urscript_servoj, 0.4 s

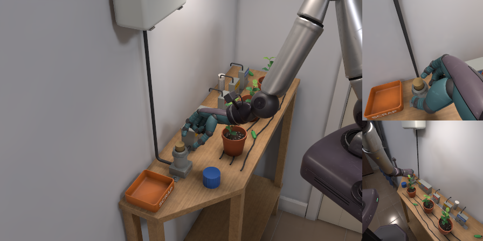R joints -1 35 51 132 26 -43 16, 382 362 137, 6 72 -70, 100 -1 7, 27, tips 15 18 124, 15 76 125, 6 44 74, -10 40 66, -21 39 59. Torso joints 688. Camera -359 847 851, 69 -42 -59, -55 -84 -4
servoj([-0.0146, 0.6110, 0.8913, 2.3098, 0.4555, -0.7464, 0.2739])
rq_move(183)
set_thumb([0.015, 0.018, 0.124])
set_index([0.015, 0.076, 0.125])
set_middle([0.006, 0.044, 0.074])
set_ring([-0.010, 0.040, 0.066])
set_little([-0.021, 0.039, 0.059])
set_torso([0.688])

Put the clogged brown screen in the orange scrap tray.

servoj([-0.0326, 0.7306, 0.8908, 2.2790, 0.4636, -0.8959, 0.3987])
rq_move(194)
set_thumb([0.015, 0.023, 0.124])
set_index([0.015, 0.072, 0.125])
set_middle([0.006, 0.044, 0.075])
set_ring([-0.010, 0.040, 0.067])
